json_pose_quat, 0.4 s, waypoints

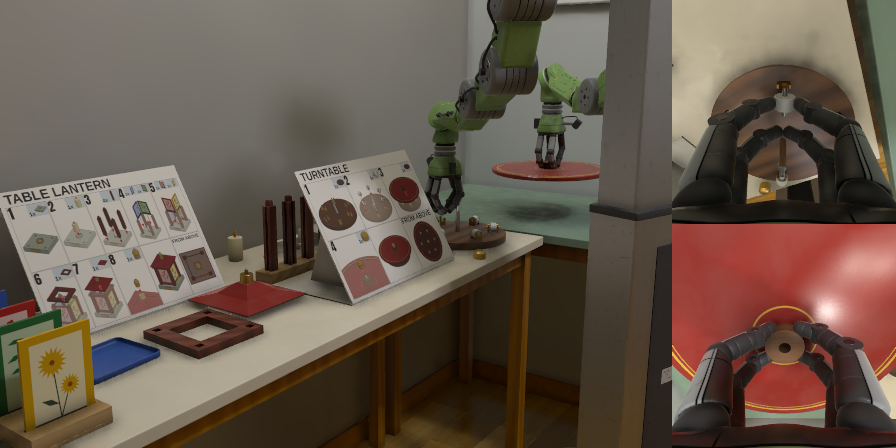R 535 -409 167, 0 0 -100, -36 93 0, 17, tips 19 -15 145, 18 18 145, -18 20 145, -18 -18 145. L 559 -17 73, -1 1 -100, -19 -98 0, 18, tips 18 17 147, 18 -17 147, -18 -8 144, -18 7 144. Base. Camera -1043 1349 514, 83 -52 -22, -53 -84 -2
{"right": {"position": [0.535, -0.409, 0.167], "rotation": [0.000, 0.183, -0.983, 0.002], "gripper": 0.017, "thumb": [0.019, -0.015, 0.145], "index": [0.018, 0.018, 0.145], "middle": [-0.018, 0.020, 0.145], "ring": [-0.018, -0.018, 0.145]}, "left": {"position": [0.559, -0.017, 0.073], "rotation": [0.003, -0.995, 0.095, 0.004], "gripper": 0.018, "thumb": [0.018, 0.017, 0.147], "index": [0.018, -0.017, 0.147], "middle": [-0.018, -0.008, 0.144], "ring": [-0.018, 0.007, 0.144]}, "base": [0.000, 0.000, 0.000]}

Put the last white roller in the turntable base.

{"right": {"position": [0.534, -0.409, 0.170], "gripper": 0.002, "thumb": [0.016, 0.015, 0.127], "index": [0.027, -0.024, 0.118], "middle": [-0.011, -0.027, 0.109], "ring": [-0.010, 0.026, 0.115]}, "left": {"position": [0.560, -0.016, 0.070], "rotation": [0.000, -0.995, 0.095, 0.000], "gripper": 0.003, "thumb": [0.018, 0.011, 0.144], "index": [0.018, -0.006, 0.143], "ring": [-0.018, 0.006, 0.143]}}
